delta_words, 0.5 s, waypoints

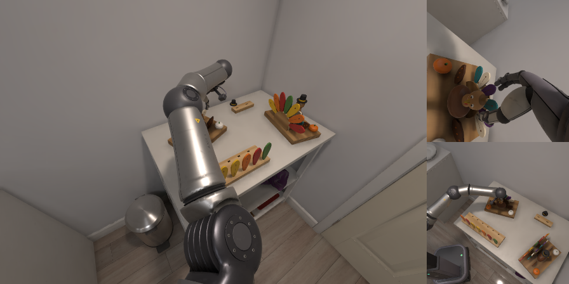R -65 415 627, -1 98 22, -100 0 -4, 58, tips 12 4 104, 20 75 105, 5 75 105, -9 34 55. Base. Head -78 45. Camera 1454, 0 71 71, 100 0 0

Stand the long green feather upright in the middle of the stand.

R right 37 down 1 near 19 cw 6 close 25t500513500i500487500m500487500r500500500 B500500500
